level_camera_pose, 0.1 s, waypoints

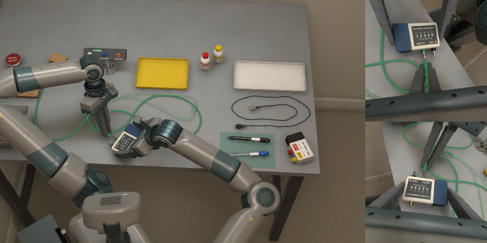R -205 1607 902, -56 76 34, 52 0 86, 116. L -283 1606 939, 8 94 -34, -50 -26 -83, 9. Camera 1634, -1 85 52, 100 1 0
R449902476444576534552500586116 L429902485508594466450474417009

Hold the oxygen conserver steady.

R449902476444575534551499586106 L432902483509593465450474417000
